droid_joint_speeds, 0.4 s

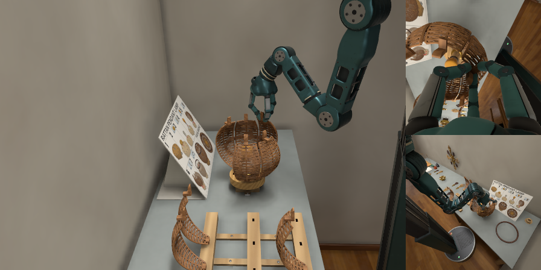R joints 29 6 131 19 -100 163, 390 -125 262, -1 4 -100, -100 2 1, 14, tips 0 -14 152, 15 9 152, -13 8 152. Torso joints 831. Base. Camera 99 1186 855, 34 -83 -44, -93 -35 -7

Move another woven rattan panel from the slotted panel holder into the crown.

[0.00, -0.05, -0.06, -0.01, 0.11, -0.04, 1.00, 0.000, 0.000, 0.000, 0.000, 0.000, 0.000, 0.001, 0.003, -0.001, 0.000, 0.000, 0.000, 0.000]
